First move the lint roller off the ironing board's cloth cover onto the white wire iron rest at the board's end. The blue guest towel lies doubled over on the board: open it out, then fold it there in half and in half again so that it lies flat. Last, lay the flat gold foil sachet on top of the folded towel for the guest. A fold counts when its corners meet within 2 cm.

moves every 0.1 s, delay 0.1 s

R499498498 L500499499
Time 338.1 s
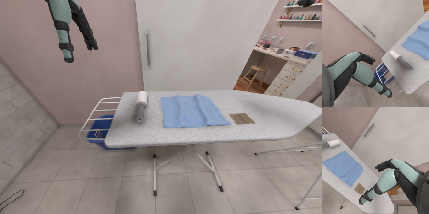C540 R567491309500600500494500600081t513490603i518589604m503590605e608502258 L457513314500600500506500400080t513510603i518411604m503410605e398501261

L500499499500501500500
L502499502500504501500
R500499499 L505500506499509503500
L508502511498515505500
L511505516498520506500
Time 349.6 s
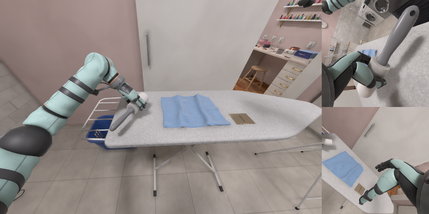C540 R567491309500600500494500600081t513490603i518589604m503590605e608502258 L472576344513596527410500544042t513487604i518433605m503431605e413562288

L487498504500496499500
L477498508500493500500
L467498512500489500500
L458498516500486500500
L453498518500485500500
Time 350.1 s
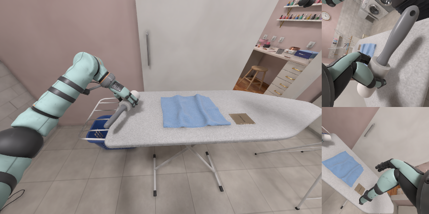C540 R567491309500600500494500600081t513490603i518589604m503590605e608502258 L460576349510596528405501531042t513487604i518433605m503431605e409561286

L452497519500485500500
L452498519500485501500
L455499518500485501500
L458502516500486501500
L468509512501490500500t499483497m501508499
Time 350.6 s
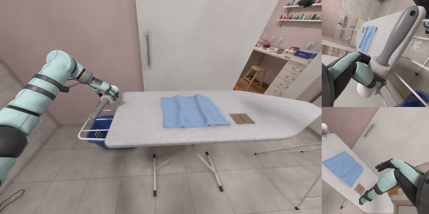C540 R567491309500600500494500600081t513490603i518589604m503590605e608502258 L432576361501596528400501501042t513487604i518433605m503431605e403557283

L479516507501493500500
L489522503500496501500
L496523500
L500519499
L501513498
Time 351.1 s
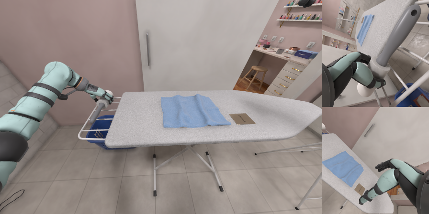C540 R567491309500600500494500600081t513490603i518589604m503590605e608502258 L426588364499596529400500494042t512487604i518433605m504431605e402562282

L501507498
L500503498
hold
hold
hold
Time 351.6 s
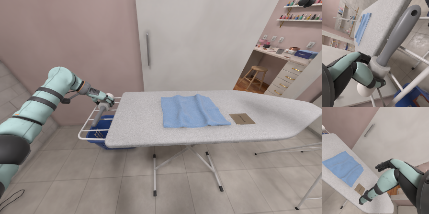C540 R567491309500600500494500600081t513490603i518589604m503590605e608502258 L426591364498596529400500494042t512487604i518433605m504431605e402564282

hold
Lt502484497i499509499
L501497498
hold
hold
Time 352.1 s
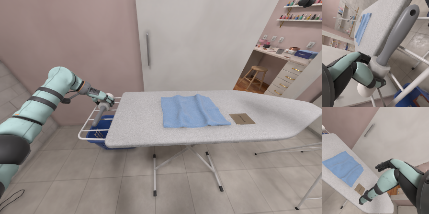C540 R567491309500600500494500600081t513490603i518589604m503590605e608502258 L426591364498596529400500494042t513487604i518433605m504431605e402564282

hold
R500502502t500501500i500499500m500499500 Lt500491499i500504500m500504500
R501508508t500502501i500498501m500497500 Lt499500500i500501500m500501500
R501516516t500505501i500497501m500498500 L501494498t500501500i500499500m500499500
R501524524500499500500t500506501i500495501m500498500 L501488499t500501500i500498500m500498500
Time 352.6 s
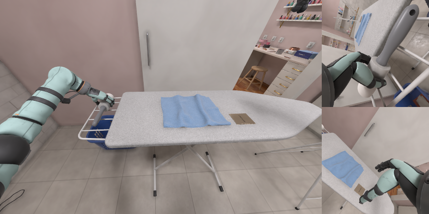C540 R567495314500600500494500600081t513492604i518587605m503588605e609505260 L426590364499596529400500494045t513489605i518432605m504431606e402563282

R502531530i500495501m500495500 L500479499t500501500i500498500m500498500
R503535534501499500500t500505500i500495500 L500471498t500499500i500499500
R503536535501499500500t500505500i500496500m500495500 L501465496500499500500t500506500i500495500m500495500
R502536535501499500500t500504500m500495500e501519514 L502463495500497499500t500505500i500496500m500497500
R502537535501499500500t500505500i500497500m500495500 L503468490499495499500t500510500i499492500m500494500
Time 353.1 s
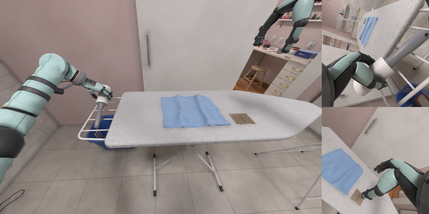C540 R568515333500600500492500600068t513500605i518579606m503581605e611516267 L426575363498596529400501492054t513494605i518427606m504426606e401556283

R502537536t500505500i500494500m500493500 L506477485498492499500t500503500i500498500m500499500
R501537536500499500500t500505500i500491500 L509486479497488498500
R501536536t500505500i500495500m500493500 L511491476496485497500t500498500m500503500
R502536536501499500500t500504500i500497500 L512494474495484496500t500500499i500499500m500500499
R502536536t500506500i500495500m500493500 L512495472495485496500t500495500i500503500m500501499
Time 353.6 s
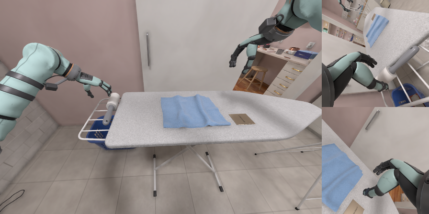C540 R570536354500600500490500599052t513507605i518571606m504572605e609527276 L431568352496597522405503469059t513497605i518424606m504426605e391557275

R502537536501499500500t500509500i500491500 L512496472495485497500t500499500i500502500m500502500
R502537535501499500500t500506500i500490500m500495500 L513496473495484497500t500495500i500504500m500505500
R502539532501499500500i500495500m500495500 L512496473495484496500t500496500i500504500m500505500
R501541528t500503500i500496500m500495500 L512495473495484496500t500495500i500504500m500505500
R501543522t500504500m500495500 L512495473495484497500t500495500i500504500m500505500
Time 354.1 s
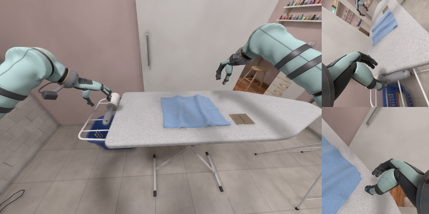C540 R571559373500600500488500599036t513515605i518561606m504564605e602538285 L438566337496599512419504441048t513491604i518430606m504431605e382555266

R502544517501500500500t500504500m500496500 L512495473495484497500t500496500i500505500m500505500
R502540512t500504499i500496499m500498499 L513494473495484497500t500496500i500505500m500505500
R501533507t501513497i500491498m500496499 L512495473495484497500t500496500i500505500m500505500
R500521503t500501500i500501500m500499500 L510495476496486497500t499496500i500505500m500504500
R499511500 L509496479496488497500t499496500i500505500m500503500
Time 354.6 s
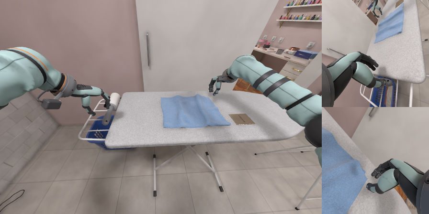C540 R571579379500600500488500599020t513524603i518555605m504558605e600548287 L445564323498600503440502420035t513485605i518437606m504438605e377547260

R500504499 L506496485497492498500t500496500
R500500499 L504497491498495499500i500503500m500501500
Rm500501500 L502498496t500499500i500501500
Rt500499500 Lt500496499i500503499m500502500
Lt500499500i500499500m499500500
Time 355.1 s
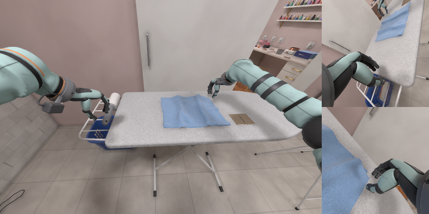C540 R571581380500600501488499599028t513520604i518560606m504559605e600549287 L447564319500600500448500415028t513482605i518441606m504440605e377545260

Li500499500
hold
hold
R500497498
R500496497
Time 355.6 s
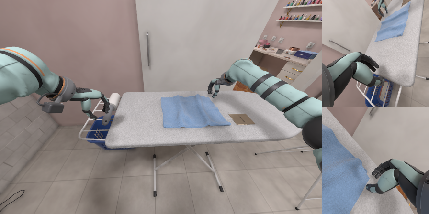C540 R571580379500600501488499599028t513519604i518560606m504560605e600549287 L447564319500600500448500415028t513481604i518440605m503440605e377545260

hold
hold
hold
L499499501500501500500t500501500i500499500
L498499505501504500500t500503500i500497500m500497500
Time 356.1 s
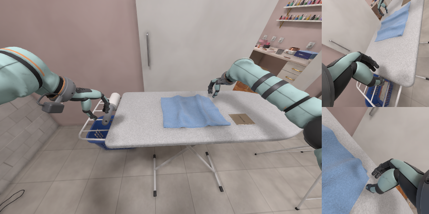C540 R571580379500600501488499599028t513519604i518560606m504560605e600549287 L447564319500600500448500415028t513481604i518440605m503440605e377545260

L496499510502507501500
L495500515503510503500
L493501520504513503500t500504500i500496500m500496500
L492501523504515503500t500503500i500498500m501498500
L492501523504515503500t500506500i500495500m501495500
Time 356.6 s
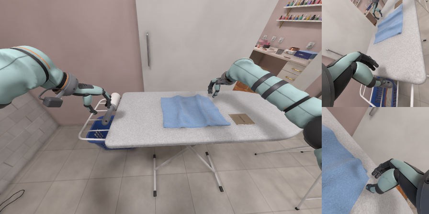C540 R571580379500600501488499599028t513519604i518560606m504560605e600549287 L444565328497600505433502426036t513485604i518436605m503436605e379549262

L493500523504515504500t500502500i500498500m500498500
L492500523505515504500t500506500i500494500m500494500
L492501523505516503500t500502500i500498500m500498500
L492502523505516503500t500507500i500493500m500494500
L493502523505515504500t500502500i500498500m500498500
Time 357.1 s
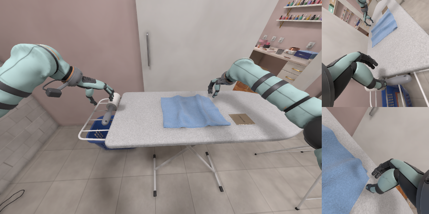C540 R571580379500600501488499599028t513519604i518560606m504560605e600549287 L439566343494599515412502452048t512491605i518430605m504430605e387554271

L493504523505515503500t500507500i500494500m500494500
L494507524505515502500t500503500i500498500m500498500
L494511524505515502500t500506500i500495500m500494500
L495512524505515502500t500503500i500497500m500497500
L495511522505514502500t500504500i500496500m500496500
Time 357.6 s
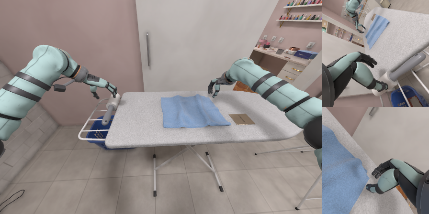C540 R571580379500600501488499599028t513519604i518560606m504560605e600549287 L435571357496597524402501480062t512498605i518423606m503423605e397557280

L496510519504512502500i500497500m500497500
L498507512503508501500
L499503506502504500500
L499500502501502501500
hold
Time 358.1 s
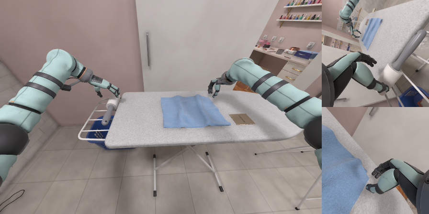C540 R571580379500600501488499599028t513519604i518560606m504560605e600549287 L434575364499596528400501494067t512500605i518421606m503420605e404556284

L500498498501500500500
hold
hold
L500503499
L501508499
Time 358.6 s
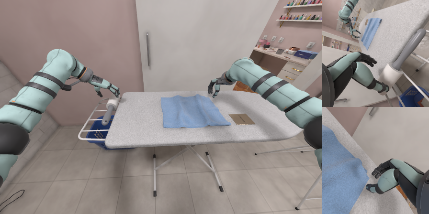C540 R571580379500600501488499599028t513519604i518560606m504560605e600549287 L434576365499596529400500494067t512500605i518420606m503420605e405556284

L501515500
L502520500
L502520500
L501518499
L501512498
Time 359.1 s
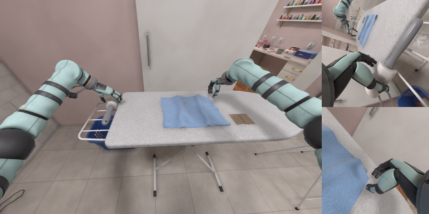C540 R571580379500600501488499599028t513519604i518560606m504560605e600549287 L435586365499596529400500494067t512500605i518420606m503420605e405562284

L500505498
L500500498
hold
L500500499
Lt501498500i500502500m500503500
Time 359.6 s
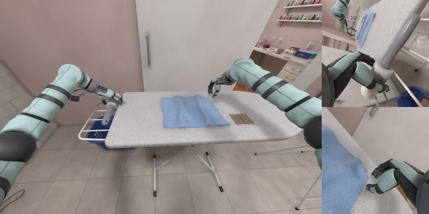C540 R571580379500600501488499599028t513519604i518560606m504560605e600549287 L435588365499596529400501494067t512500605i518420606m503420605e405563284

Lt501492500i500508500m500508500
Lt500489500i500511500m500512500
Lt500489500i500512500m500512500
Lt500502500i500512500m500511500
Li501512500m500505500
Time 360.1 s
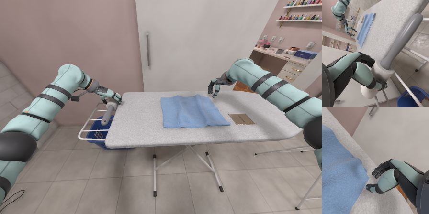C540 R571580379500600501488499599028t513519604i518560606m504560605e600549287 L435588365499596529400501494050t512494605i517429605m503433606e405563284

Lt500494500i501501500m500501499
Lt500484499i500501500m500501499
Lt501478498i500503500m500503499
L498497498t501483498i500505500m500506499
L497495498t501483497i500509499m500510498
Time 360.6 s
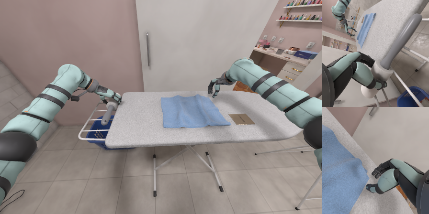C540 R571580379500600501488499599028t513519604i518560606m504560605e600549287 L435588365499596529400501494047t513490605i517431605m503431606e405563284

L492493498t501484498i500510499m500511498
L487492497
L483495495
L482498495
L485502497
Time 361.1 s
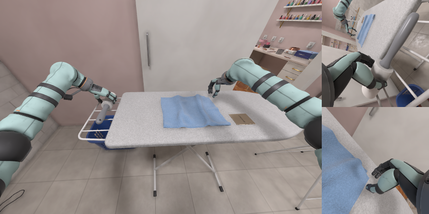C540 R572580379500600501488499599028t513519604i518560606m504560605e600549287 L428586364499596529400500494046t513491605i517432605m503432606e402561282

L491504498
L496504498t499482498i500508499
L498502497
L499501497
hold
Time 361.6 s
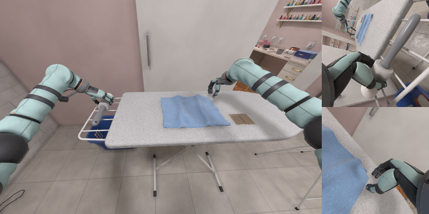C540 R571580379500600501488499599028t513519604i518560606m504560605e600549287 L425588364499596529400500494046t512491605i517432605m503432606e401562282

hold
L500500499
L500499499t501487499i500505500m501507499
Lt500495500i500502500m500502500
Lt500501500i500499500m500499500
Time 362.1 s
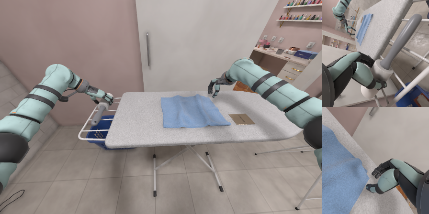C540 R571580379500600501488499599028t513519604i518560606m504560605e600549287 L425588364499596529400500494047t512491605i517432605m503432606e402562282

Lt500501500i500499500m500499500
Lt500502500i500498500m500498500
Lt500502500i500497500m500498500
Lt500505500i500494500m500494500
Lt501507500i500492500m500491500
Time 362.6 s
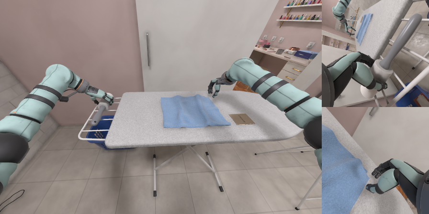C540 R571580379500600501488499599028t513519604i518560606m504560605e600549287 L425588364498596529400500494053t511495605i517429605m503429606e402562282

Lt501505500
hold
L500497498
L500494498
L501488498
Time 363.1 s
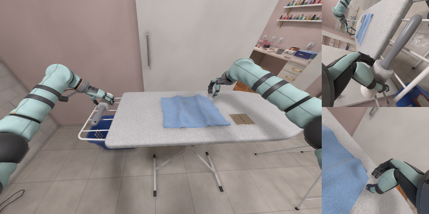C540 R571580379500600501488499599028t513519604i518560606m504560605e600549287 L425588364498596529400500494066t512500605i517422605m503421606e402562282

L501478498
L501470497500499500500t500499500m500501500
L503468494499497500500t500496500i500503500
L506469491499494499500t500498500i500502500m500502500
L511477485498490498500t500498500m500501499
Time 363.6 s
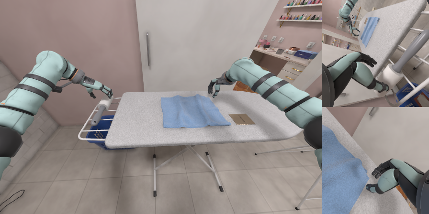C540 R571580379500600501488499599028t513519604i518560606m504560605e600549287 L426575363498596528400500491063t513498605i517423605m503422606e401556283

L515485480496487498500t500493500i500505500m500503499
L517492477495485497500t500496500i501503500m500504500
L519495475495484496500t500497500m500502500
L520496474495483496500t500492500i500506500m500504500
L520496474495483497500t500496500i500505500m500504500
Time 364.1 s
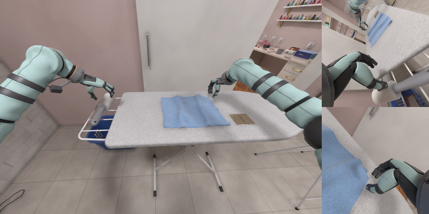C540 R571580379500600501488499599028t513519604i518560606m504560605e600549287 L435569351495598520407503464054t513494605i518427605m503426605e392557276

L520497475495483497500t500497500i500504500m500505500
L520496475495483496500t500497500i500504500m500505500
L520496475495483496500m500505500
L519496475495483496500t500499500i500501500m500501500
L519496475495483496500t500493499i500505499m500502499
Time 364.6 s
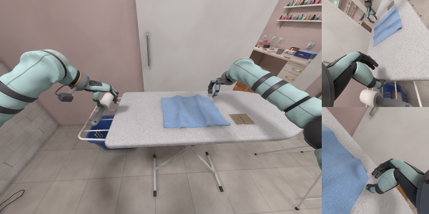C540 R571580379500600501488499599028t513519604i518560606m504560605e600549287 L446568338496599510424503435041t513487605i518434605m503433605e385555270

L519495475495484497500t500496500i500505500m500505500
L517495477495485497500t500496500
L515496481496487497500t500497500i500503500
L510497486497491498500t500499500i500501500m501500500
L506498491498494499500t500494499i500504500m500502500
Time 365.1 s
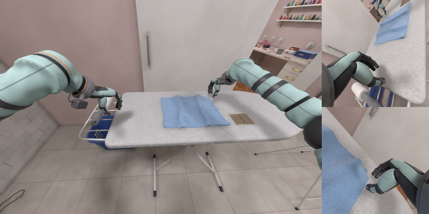C540 R571580379500600501488499599028t513519604i518560606m504560605e600549287 L456566326499600501446501416030t513482604i518440605m503438605e384548269

L503498495t500499500i500501500m500501500
Lt500493499i500504499m500503500
Lt500502500i500499500
hold
R500499499
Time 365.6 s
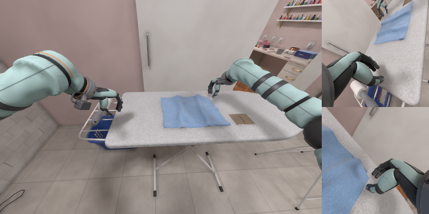C540 R571580379500600501488499599028t513519604i518560606m504560605e600549287 L456566325500600500448500415026t513479604i518442605m504440605e384547269

R500503499
R499509499
R500515500e498506502
R500518501500499500500e497507502
R500515501
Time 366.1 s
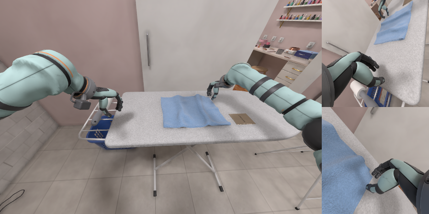C540 R572585379500600501488499599029t513519604i518560606m504560605e600550287 L456566324500600500448500415028t513481604i518441605m504441605e384547269

R500510500
R500506499
R501506499500500500500
R501506500
hold
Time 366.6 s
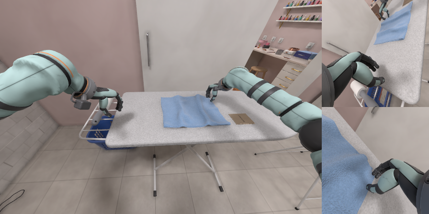C540 R572588381500600501487498599028t512519604i517560605m504560605e600552288 L456566325500600500448500415028t513481604i518441605m504441605e384547270

Rt500502500i501497500m500498500
Rt500504500i500495500m500496500
Rm500496500
Rt500502500i500499500m500496500
Rt501500500m500496500
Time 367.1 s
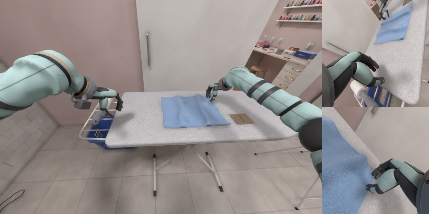C540 R572588381499600501487499599026t512518604i517559606m504556605e600552288 L456566325500600500448500415028t513481604i518441605m504441605e384547270

Rm500496500
Rm500496500
Rm500496500
Rm500496500
Rm500495500
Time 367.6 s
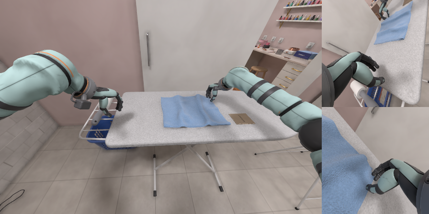C540 R572588381500600501487499599024t512518604i517559605m504550605e600552288 L456566325500600500448500415028t513481604i518441605m504441605e384547270

Rm500495500
Rm500495500
Rm500495500
Rm500495500
Rm500495500
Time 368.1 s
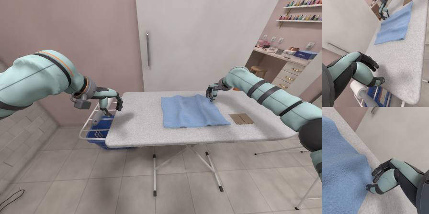C540 R572588381500600501487499599020t512518604i517559605m504542605e600552288 L456566325500600500448500415028t513481604i518441605m504441605e384547270

Rt500502500i500498500m500500499
Rt501512498i500492498m500498498
Rt502522494i500485496m500495496
R501505499t503528490i500481494m501492496
R501499500t503524491m501493497
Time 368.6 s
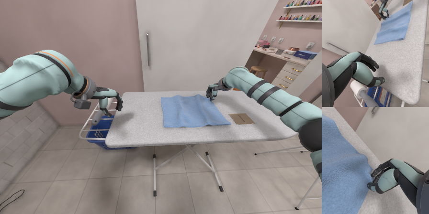C540 R572588380500600501487499599000t514533601i517546602m504537602e600552288 L456566325500600500448500415028t513481604i518441605m504441605e384547270

R500490500t502514494i500492497m500494498
R499480497500498500500t501514495i499492497
R498472492500496500500t501515494i499490497m500497499
R495471488500491500500t501515493i499489496m500497499
R492475485500487500500t502516493i499487495
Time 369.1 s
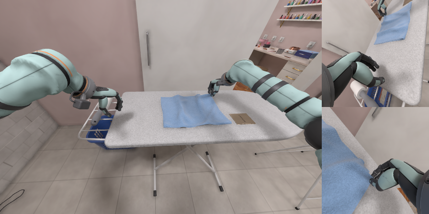C540 R571580378500600501482499598000t514535601i518547603m504532601e601549287 L456566324500600500448500415028t513481604i518441605m504441605e384547269

R493482486500488500500
R495487490499491500500i499487495
R498492494t502517492
hold
Ri499486494
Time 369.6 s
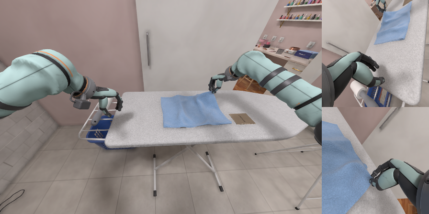C540 R568573373500600500467500594000t514535602i518547604m504532602e603546285 L456566324500600500448500415028t513481604i518441605m504441605e384547269

hold
hold
Rt502518492
R499499499
hold
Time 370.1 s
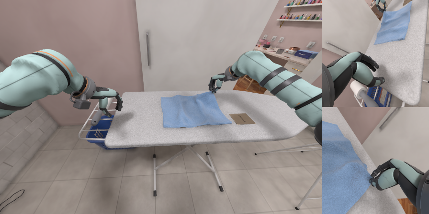C540 R568573374500600500467500594000t514535602i518547604m504532602e603546285 L456566324500600500448500415028t513481604i518441605m504441605e384547269

Rt501518491i498485494
hold
Rt502518491
Ri503484493
hold
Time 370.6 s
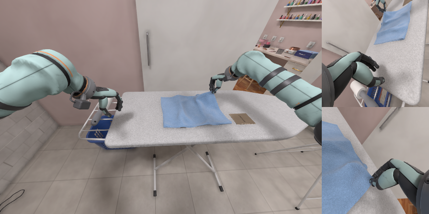C540 R568573374500600500467500594000t514536602i515548605m504531601e603546285 L456566324500600500448500415028t513481604i518441605m504441605e384547269

hold
Rt501517491
hold
hold
R496496496500498500500t502515492
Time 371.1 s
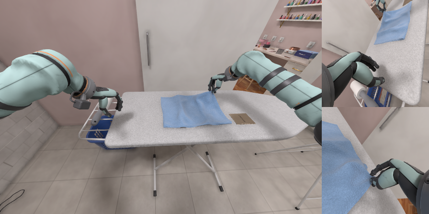C540 R568573374500600500467500594000t514539601i522545604m504531601e603546285 L456566324500600500448500415028t513481604i518441605m504441605e384547269

R492492492500495500500i494488494
R486485486501492500500
R480479480501489500500i496486494
R474474475500486500500i499484493
R471471473499484500500
